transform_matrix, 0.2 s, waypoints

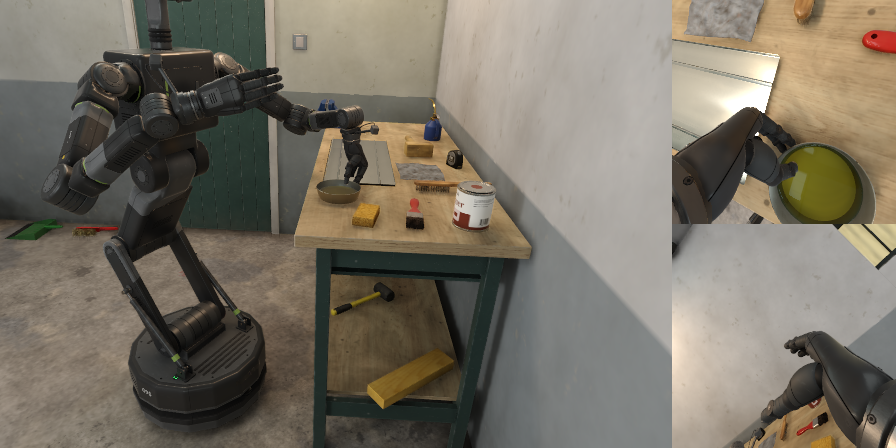R 498 -182 1071, 14 99 9, 93 -16 33, 96, tips 15 -12 123, 21 106 124, 4 106 125, -13 107 122, -28 104 102. L 492 312 683, -4 -54 -84, -22 -82 53, 20, tips 14 -20 124, 26 -55 127, 6 -55 127, -10 -41 61, -21 -40 55. Camera 1156 -992 1210, -44 79 -42, 87 50 3
right matrix: -0.338 0.932 0.135 0.498 -0.037 -0.157 0.987 -0.182 0.941 0.328 0.087 1.071; gripper: 0.096; thumb: 0.015 -0.012 0.123; index: 0.021 0.106 0.124; middle: 0.004 0.106 0.125; ring: -0.013 0.107 0.122; little: -0.028 0.104 0.102
left matrix: 0.974 -0.221 -0.042 0.492 -0.208 -0.818 -0.536 0.312 0.084 0.531 -0.843 0.683; gripper: 0.020; thumb: 0.014 -0.020 0.124; index: 0.026 -0.055 0.127; middle: 0.006 -0.055 0.127; ring: -0.010 -0.041 0.061; little: -0.021 -0.040 0.055

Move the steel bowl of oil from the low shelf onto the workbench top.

right matrix: -0.337 0.931 0.142 0.498 -0.034 -0.162 0.986 -0.181 0.941 0.327 0.087 1.071
left matrix: 0.975 -0.221 -0.039 0.494 -0.206 -0.813 -0.544 0.319 0.088 0.539 -0.838 0.693; ring: -0.010 -0.040 0.062
